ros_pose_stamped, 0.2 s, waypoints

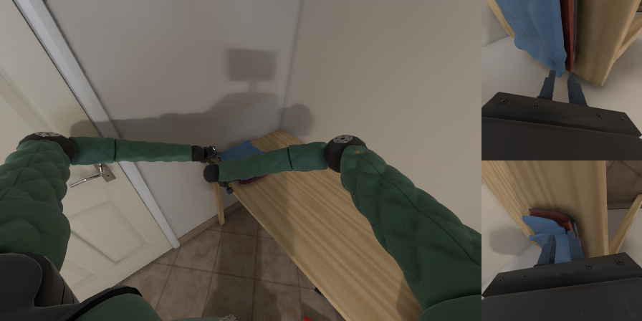R 749 200 875, 62 -36 -70, -47 55 -70, 24. L 901 381 876, 76 -20 -62, -33 71 -62, 25. Base. Camera 148 29 1554, 73 19 -66, 25 -97 0
right_pose: {position: {x: 0.7492, y: 0.2004, z: 0.8746}, orientation: {x: -0.361, y: 0.847, z: -0.311, w: 0.233}}
right_gripper: {position: 0.0242}
left_pose: {position: {x: 0.9011, y: 0.3808, z: 0.8757}, orientation: {x: -0.295, y: 0.851, z: -0.241, w: 0.361}}
left_gripper: {position: 0.0245}
base: {forward: 0.0000, left: 0.0000, turn_left: 0.000}

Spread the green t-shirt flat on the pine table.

right_pose: {position: {x: 0.7382, y: 0.2038, z: 0.8849}, orientation: {x: -0.361, y: 0.847, z: -0.312, w: 0.234}}
right_gripper: {position: 0.0272}
left_pose: {position: {x: 0.8903, y: 0.3841, z: 0.8869}, orientation: {x: -0.295, y: 0.852, z: -0.241, w: 0.360}}
left_gripper: {position: 0.0260}
base: {forward: 0.0000, left: 0.0001, turn_left: 0.000}
